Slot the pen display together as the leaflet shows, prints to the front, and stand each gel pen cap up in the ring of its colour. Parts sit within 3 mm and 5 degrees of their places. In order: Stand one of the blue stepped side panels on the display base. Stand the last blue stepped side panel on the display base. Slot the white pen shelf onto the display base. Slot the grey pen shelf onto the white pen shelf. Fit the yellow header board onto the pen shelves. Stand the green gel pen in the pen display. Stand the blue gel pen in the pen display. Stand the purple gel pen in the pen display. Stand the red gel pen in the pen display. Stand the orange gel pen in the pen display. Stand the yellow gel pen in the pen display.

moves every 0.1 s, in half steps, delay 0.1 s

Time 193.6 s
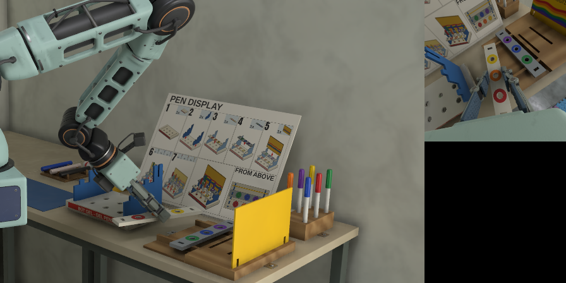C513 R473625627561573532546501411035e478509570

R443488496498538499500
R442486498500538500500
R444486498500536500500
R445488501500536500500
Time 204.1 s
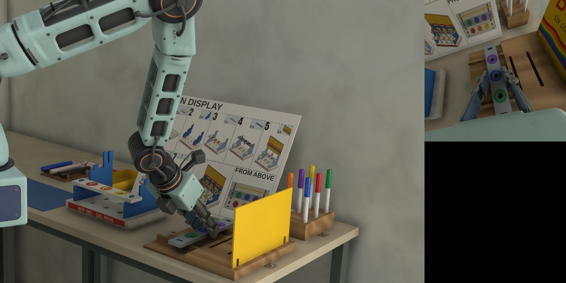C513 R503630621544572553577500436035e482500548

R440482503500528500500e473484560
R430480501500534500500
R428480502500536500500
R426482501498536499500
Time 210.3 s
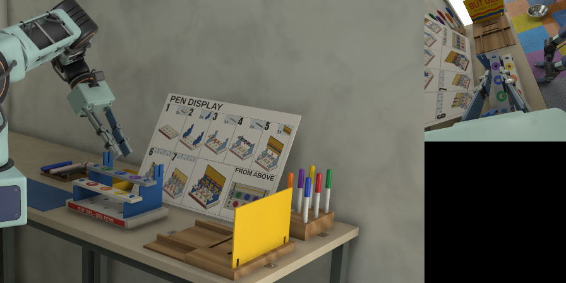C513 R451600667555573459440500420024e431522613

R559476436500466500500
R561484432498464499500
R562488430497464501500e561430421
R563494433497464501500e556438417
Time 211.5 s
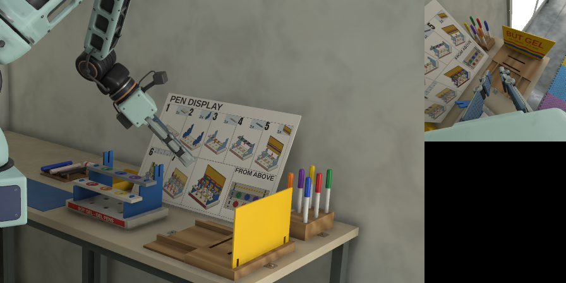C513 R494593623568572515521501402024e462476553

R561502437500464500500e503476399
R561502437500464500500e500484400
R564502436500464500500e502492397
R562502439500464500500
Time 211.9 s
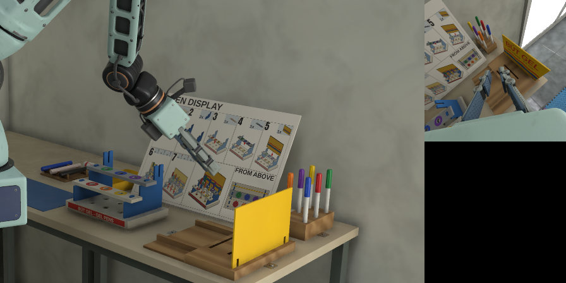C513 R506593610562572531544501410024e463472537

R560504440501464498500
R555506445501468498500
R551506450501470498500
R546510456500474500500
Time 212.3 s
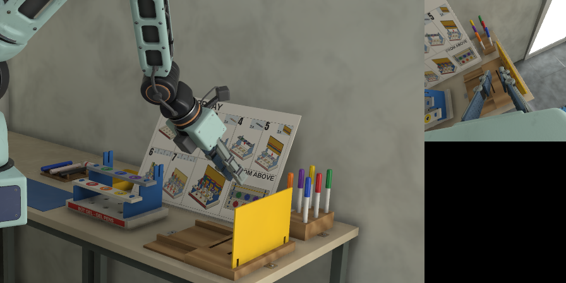C513 R520594596551572547568500427024e465476510

R539512464500478500500
R529520482501486498500
R520528498501494498500
R517542511500498500500
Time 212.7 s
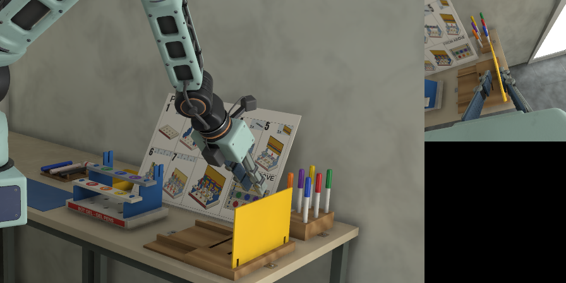C513 R528598590544572554578500437024e469484501

R516552520
R514552519
R513546516
R510538513
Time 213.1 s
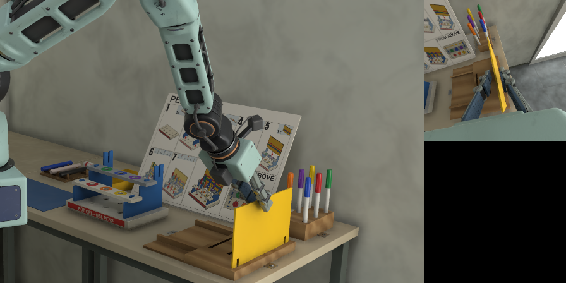C513 R532609593544572554578500438024e477494503

R506530511
R504516506
R502504501
R500500500
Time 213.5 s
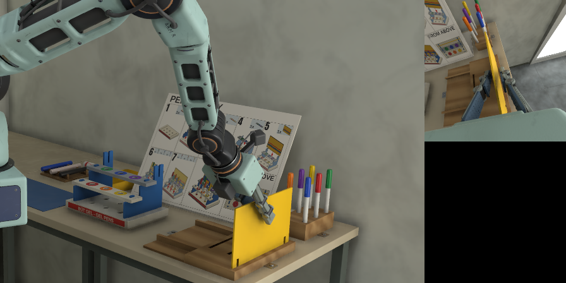C513 R533614595544572554578500437024e480498504

hold
R500500500500500500476
hold
hold
hold
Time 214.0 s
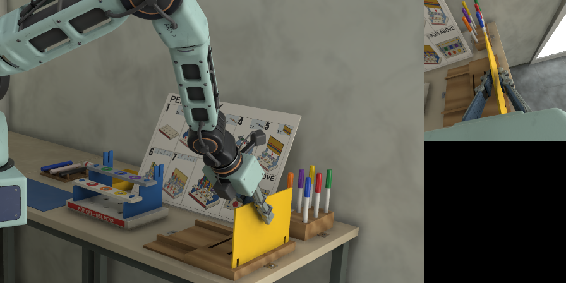C513 R533614595544572554578500437011e480498504

hold
hold
hold
hold
R499476502
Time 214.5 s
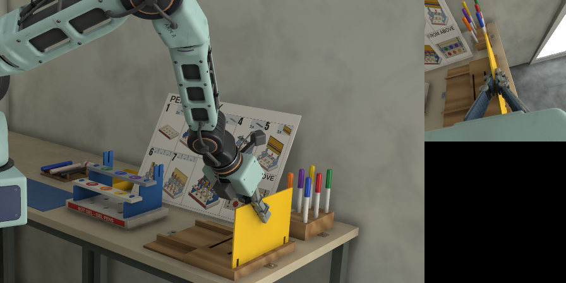C513 R533614595544572554578500437003e480498504

R499450502500498500500
R492422508500496500500
R485408515500490500500
R472404532500482500500
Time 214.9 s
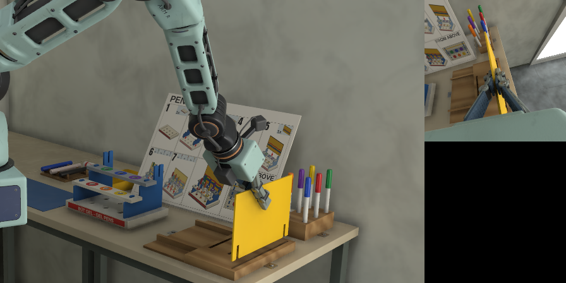C513 R532601597543572555579500439003e471485506

R459410546500474500500
R450428557500468500500
R446444562502464501500
R443458565502462501500
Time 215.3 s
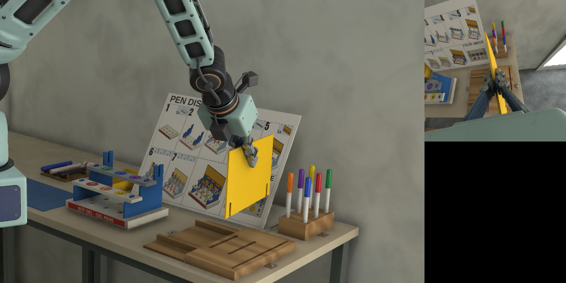C513 R524585605532572561589499454003e464476508

R440468566503462499500e508506506
R439478568501462498500e518514510
R440484566500462500500e522518516
R441490564502462501500e526520522
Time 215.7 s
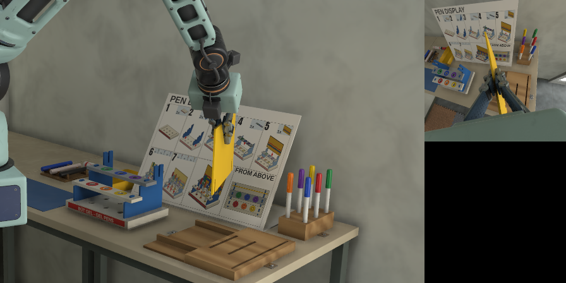C513 R509577622512572568599499484003e466477512

R440494566502462501500e530522528
R441496564500462500500e531524535
R441498564500464500500
R441500564502464501500
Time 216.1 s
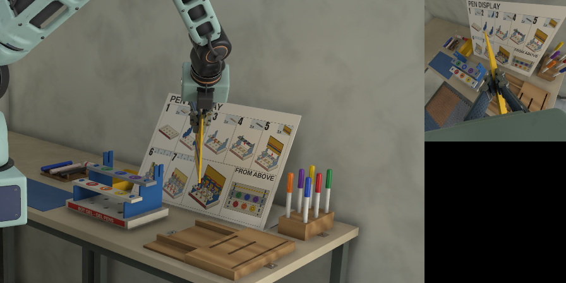C513 R497576634494572569600499510003e471480517

R440500566502462501500
R440500566500462500500
R438502565500462500500
R439502563503464499500e524540562
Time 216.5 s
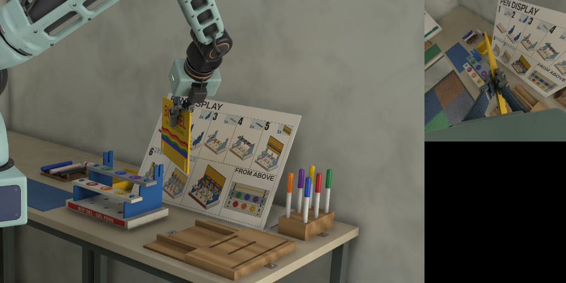C513 R484576648474572564593500538003e477486529

R442502562503464499500e521542565
R443502563500464500500e514542575
R444504561500466500500
R450506553502470501500
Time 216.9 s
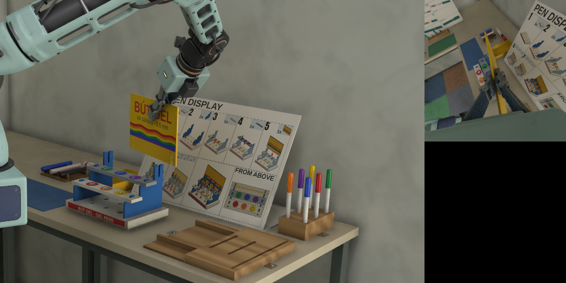C513 R469577664455572553576500565003e481497549

R458506543502474501500
R472510532500482500500
R483512519501490498500
R492506508
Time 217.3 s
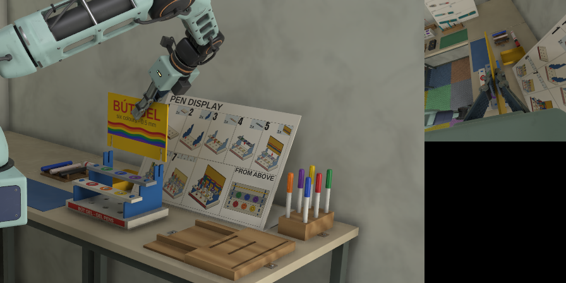C513 R461579673447572545564500577003e480503560

hold
R500500500500500500500
R500500500
hold
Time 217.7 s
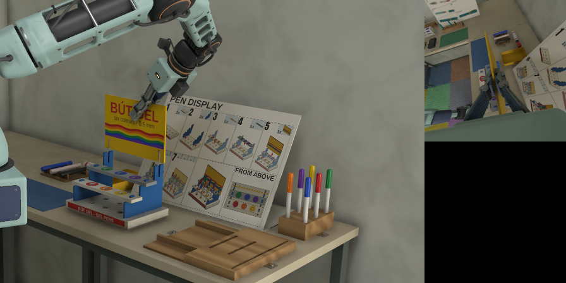C513 R461579673447572545563499577003e480503560

R497508501
R496516500499500502500
R496528500
R500532500
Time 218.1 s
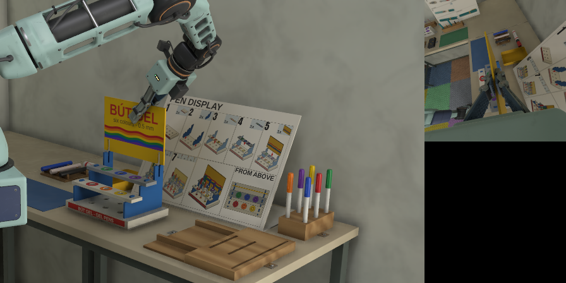C513 R460582673446572544563500577003e481505561

R500528500
R497522501
hold
hold
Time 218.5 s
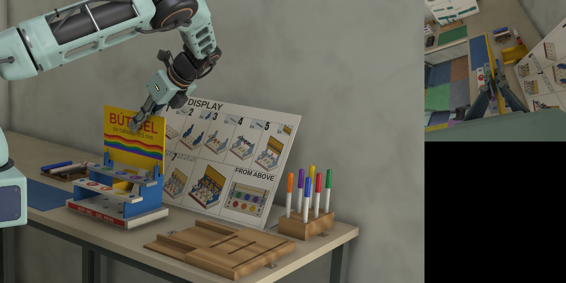C513 R460587673446572544563500577003e481507561

R500502500
hold
hold
R500504500
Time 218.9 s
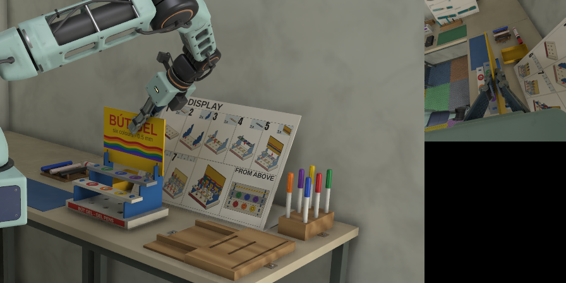C513 R460587673446572544563500577003e482507561

R502508501e505512498
R502512501
R500512500
R500512500
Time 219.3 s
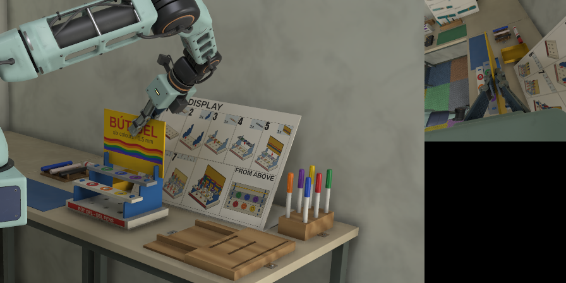C513 R461589673446572544563500577003e482509561

R498512499
R499514502
R497514503
R497512501
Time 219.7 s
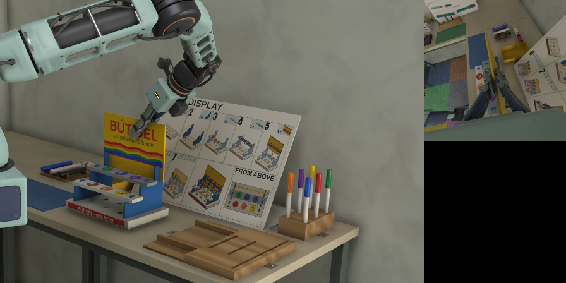C513 R460591673446572544563500578003e483510561

R498512499
R500512500
R499512502
R499510502
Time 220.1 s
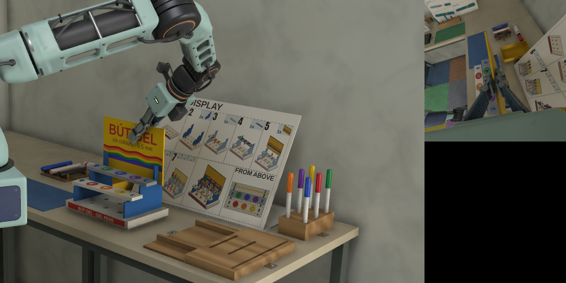C513 R460594673446572544563500577003e483512562

R497510501
R497512501
R497512501
R499512502
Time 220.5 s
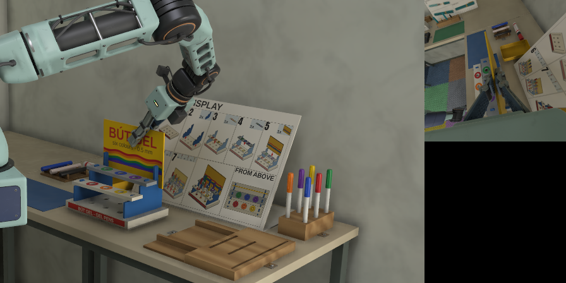C513 R460596673446572544563499577003e483512562

R499512502
R500506500
R500504500
R500502500
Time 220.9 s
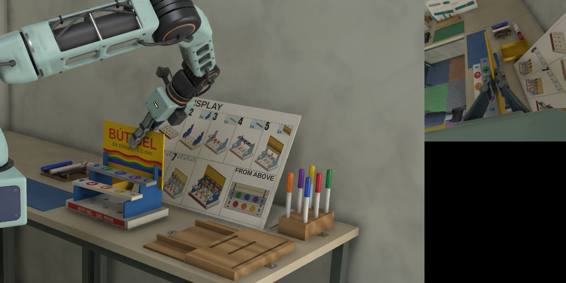C513 R460596674446572544563500577003e483513563

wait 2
R500502500500500500518
hold
R499502502
hold
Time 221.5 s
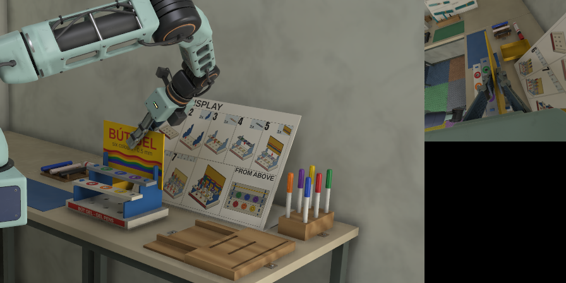C513 R460597674446572544563500578022e483513563

hold
hold
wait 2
R507480494
R513458490
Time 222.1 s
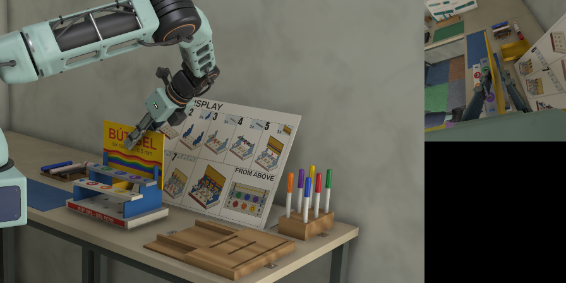C513 R460595673446572544563500578024e483512562

R514438488
R513432490500500500503e494468482
R518432494500502500500e495472481
R526438494500508500500
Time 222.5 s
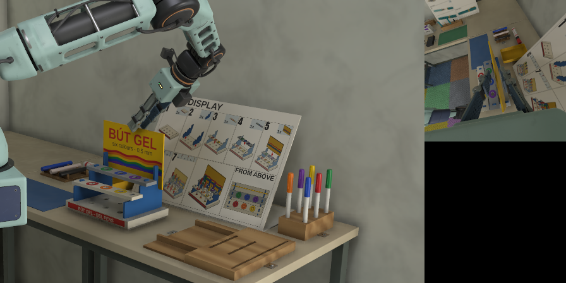C513 R463583671446572545564499577027e482506559

R550446490500520500500
R573460485501532503500
R588474482502536501500
R591482484502536501500
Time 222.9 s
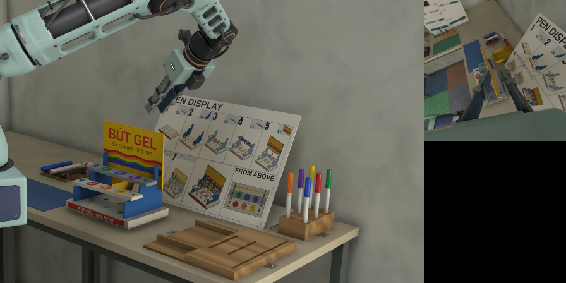C513 R476572669455571554576499565027e481499552

R589486485502536501500
R591492484502536501500
R591494484500538500500e499488471
R591496484501538498500
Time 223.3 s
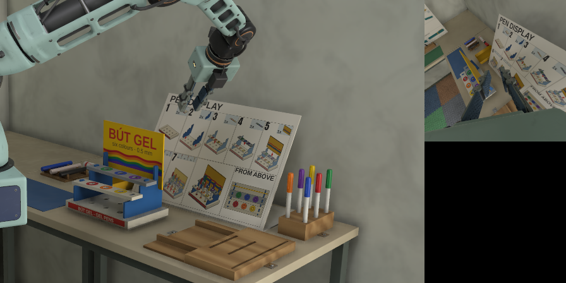C513 R496570665471570565591499541027e481495545

R589498483501536498500
R592498482502538501500
R594498483502538501500
R590502481501536498500
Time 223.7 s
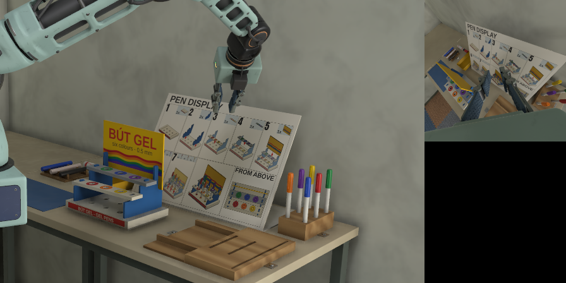C513 R516569661490570571599500514027e480493540

R589504483501536498500
R591504484501538498500
R592508482500538500500
R589512483500538500500
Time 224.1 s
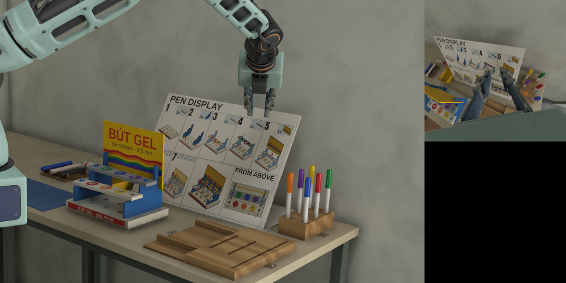C513 R538570657512569571599500483027e479491543

R589518483501538498500
R591522484501538498500
R590534481501538498500
R588544482501538498500e507530540
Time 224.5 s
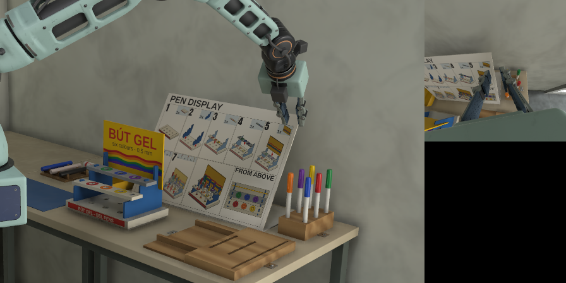C513 R558575653532568566590500457027e479494550

R582562486501534498500e513544542
R569576490501528498500
R544582494500518500500
R520578498500510500500
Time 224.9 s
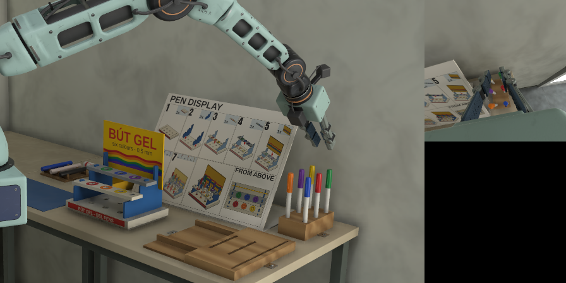C513 R573590651544568558580500439027e482505558

R508560501
R502540501
R499518502
hold
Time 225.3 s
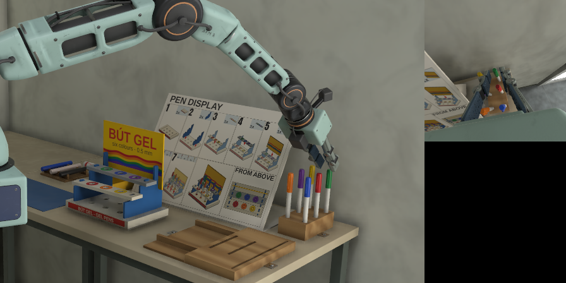C513 R574599651546568558578500438027e484511559

hold
R500500500
R502504501
R505516509
R509532519
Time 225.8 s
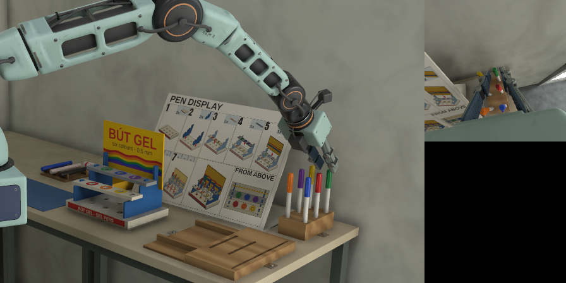C513 R574600651546568558578500438027e484513560

R513542525
R517542522
R515532517
R511522511
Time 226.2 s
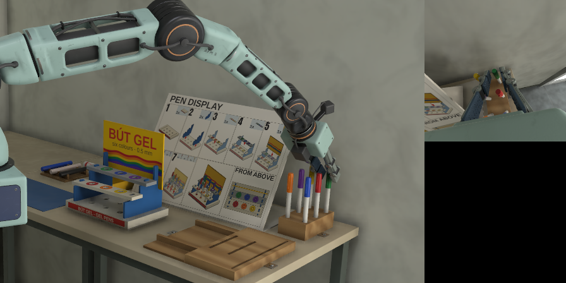C513 R577608656545568558578500438027e485524566

R504510506
hold
R500500500
hold
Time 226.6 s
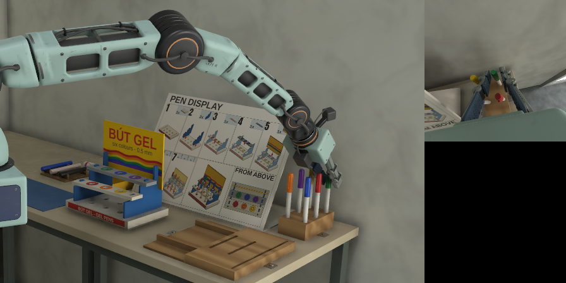C513 R578610657545568558578500438027e485526566

R500500500500500500473
hold
hold
hold
hold
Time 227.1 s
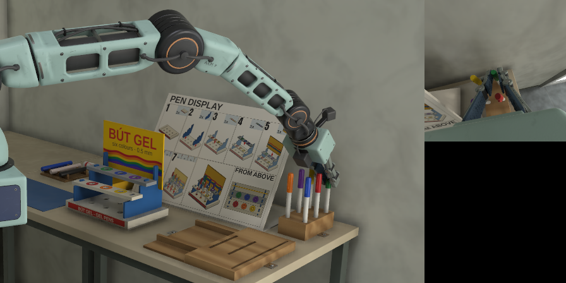C513 R578610657546568558578500438012e485526566

hold
hold
hold
R502478501
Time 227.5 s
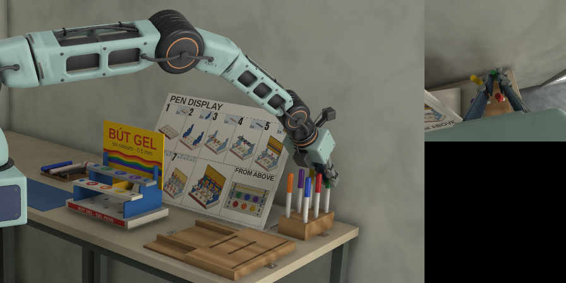C513 R578610657546568558578500438011e485526566

R502452501
R500424500
R496408498
R493398497
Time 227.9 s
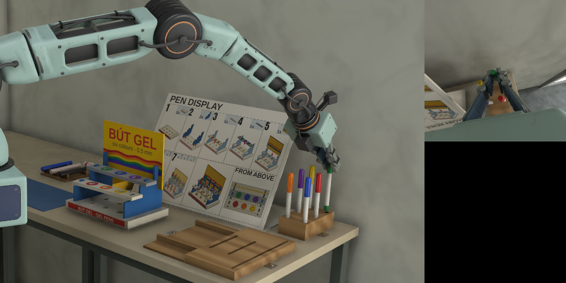C513 R578595657546568558578500438011e483515566

R486398496
R472404495e472422484
R457414493e467418480
R438442487
